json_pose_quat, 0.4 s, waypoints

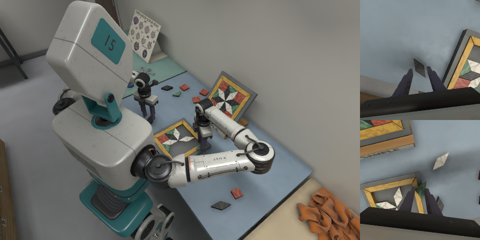R 385 -204 71, 0 -1 -100, -65 -76 0, 33. L 397 158 48, 0 0 -100, 10 -100 0, 48. Camera -171 -483 927, 54 40 -74, 57 -82 -2
{"right": {"position": [0.385, -0.204, 0.071], "rotation": [0.002, 0.937, -0.349, 0.003], "gripper": 0.033}, "left": {"position": [0.397, 0.158, 0.048], "rotation": [0.000, 0.999, 0.048, -0.002], "gripper": 0.048}}

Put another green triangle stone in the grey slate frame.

{"right": {"position": [0.348, -0.148, 0.063], "rotation": [0.001, 0.980, -0.199, 0.000], "gripper": 0.028}, "left": {"position": [0.398, 0.158, 0.048]}}
